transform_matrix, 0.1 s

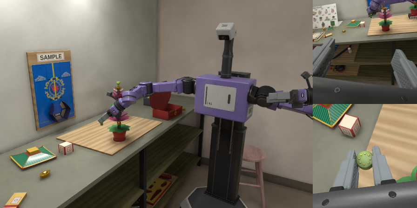R 639 -491 982, 42 -65 -63, -84 -55 0, 26. L 427 335 1200, 29 -94 -15, -91 -23 -35, 94. Camera 1512 511 1446, -78 -56 -27, -58 81 2
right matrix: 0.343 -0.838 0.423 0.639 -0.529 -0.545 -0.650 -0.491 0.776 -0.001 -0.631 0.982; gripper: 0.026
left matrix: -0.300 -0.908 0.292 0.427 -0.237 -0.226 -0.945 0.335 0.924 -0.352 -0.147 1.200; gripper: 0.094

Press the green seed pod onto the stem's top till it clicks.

right matrix: 0.414 -0.754 0.510 0.599 -0.476 -0.657 -0.585 -0.491 0.776 -0.001 -0.631 1.038; gripper: 0.016
left matrix: -0.300 -0.908 0.293 0.427 -0.237 -0.226 -0.945 0.335 0.924 -0.353 -0.148 1.200
